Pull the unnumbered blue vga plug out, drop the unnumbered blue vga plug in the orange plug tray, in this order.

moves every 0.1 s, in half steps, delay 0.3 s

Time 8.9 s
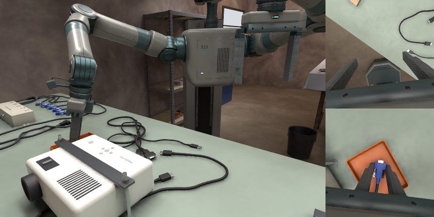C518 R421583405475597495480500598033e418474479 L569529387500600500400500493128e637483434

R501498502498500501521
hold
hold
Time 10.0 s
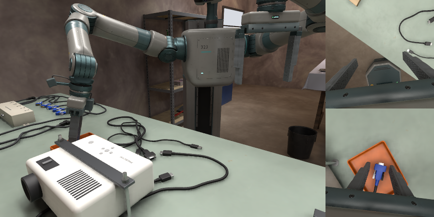C518 R421580405475597494480501598058e418473481 L569529387500600500400500493128e637483434

R513412505
R511434505
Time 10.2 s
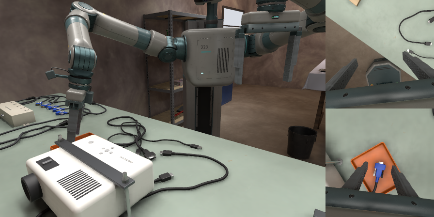C518 R422574405475597494480501598066e418470483 L569529387500600500400500493128e637483434

hold
R504480502
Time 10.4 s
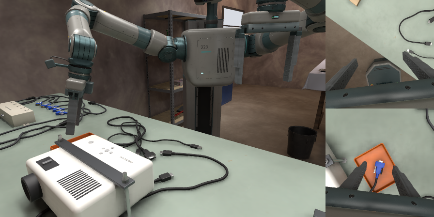C518 R423565405474596494480500598072e418467485 L569529387500600500400500493128e637483434

hold
hold
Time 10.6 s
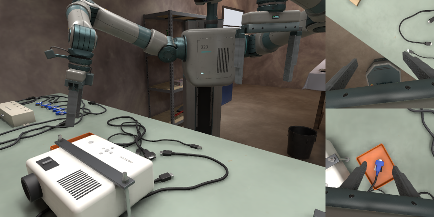C518 R424559405474596494480500598072e419464486 L569529387500600500400500493128e637483434

hold
L490506507500492500494e491494501
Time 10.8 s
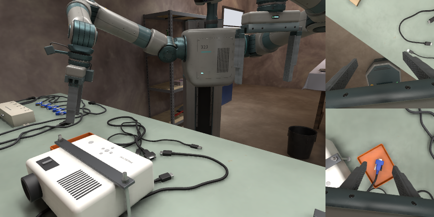C518 R424558405474596495480500598072e419464487 L569529387500600500400500493128e637483434

Re498508497 L475518510500482500483e484488502
L457532516500468500500e470492499
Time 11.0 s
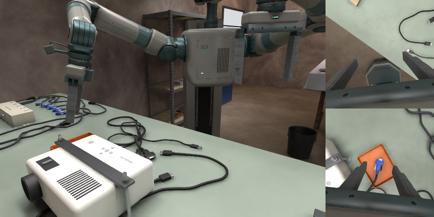C518 R424557405474596495480500598072e419463487 L569529387500600500400500493128e637483434

L445542520500460500488
L435550522498454501500
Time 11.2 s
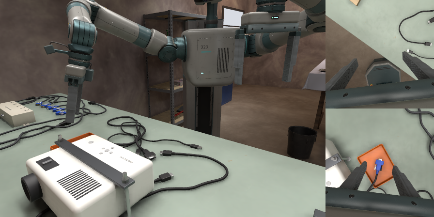C518 R424557405474596495480500598072e419463486 L568530387500600500400500491112e637482434

L431552525498450501489
L430554526498448501500
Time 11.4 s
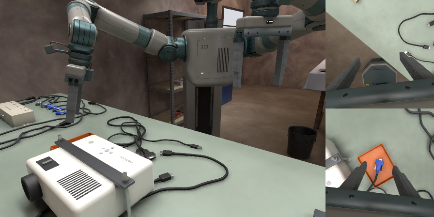C518 R424557405474596495480500598072e419464487 L565533388500600500402500482100e636481434

L430554526498448501488
L429554524500448500500
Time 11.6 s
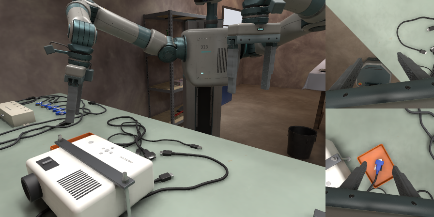C518 R424557405474596495480500598072e418464487 L559537390500600500405500470088e633482434

L429556524501448502489
L430554523501448502500
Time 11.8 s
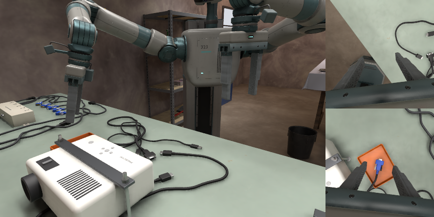C518 R424557405474596495480500598072e418464487 L554541392500600500410500456077e629483433

L433554523500450503488
L438554523498450501500
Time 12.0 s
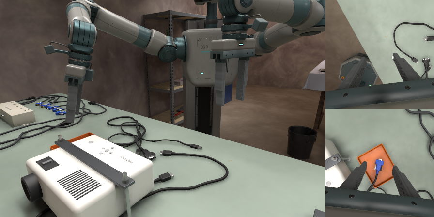C518 R424557405474596495480500598072e418464487 L548546394501600500417501444065e625485433

L439556522498450501497
L438566523498458501500
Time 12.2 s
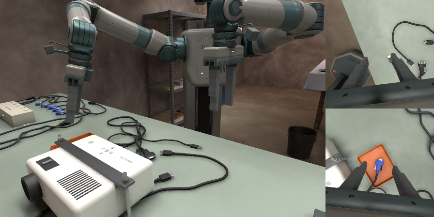C518 R424557405474596495480500598072e418464487 L542550395500600500426501433054e620488432

L435576522498470501500
L442578522
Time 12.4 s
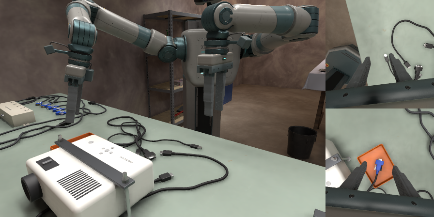C518 R424557405474596495480500598072e418464487 L537555397500600500436500423050e616490432

L453568517
L471546511
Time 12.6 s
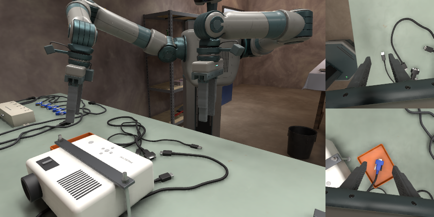C518 R424557405474596495480500598072e418464487 L532560398500600500446500416050e612492432

L486524508
hold
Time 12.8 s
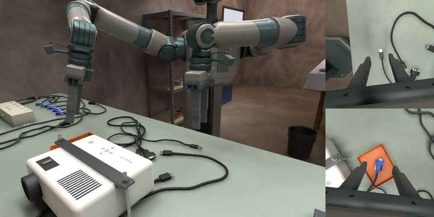C518 R424557405474596495480500598072e418464487 L527566400500600500449500414050e607496433

hold
hold
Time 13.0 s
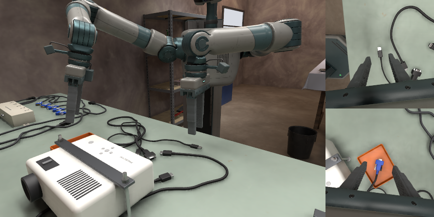C518 R424557405474596495480500598072e418464487 L525570401500600500450500414050e605499433

hold
hold
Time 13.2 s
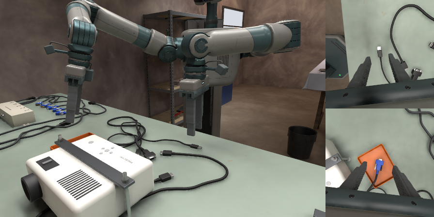C518 R424557405474596495480500598072e418464487 L525571401500600500450500414050e604499433

hold
L503496505
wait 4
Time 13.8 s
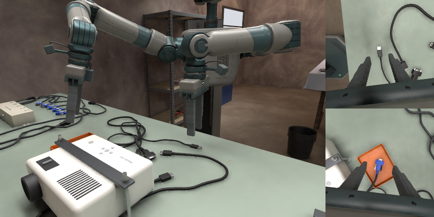C518 R424557405474596495480500598072e418464487 L525571401500600500450500414050e604499433

L500520500500500500489
L500544500500502500483
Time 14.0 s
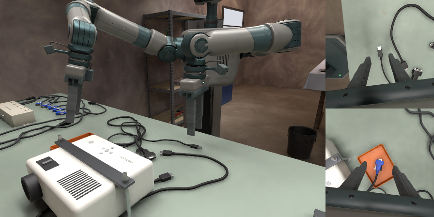C518 R424557405474596495480500598072e418464487 L525571401500600500450500414050e604499433

L498560501500504500500
L498560501
L498554501500504500500
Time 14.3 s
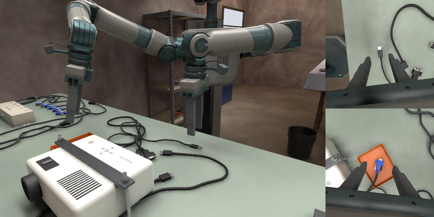C518 R424557405474596495480500598072e418464487 L525571401500600500450500414049e604499433

L501546502
L501530502
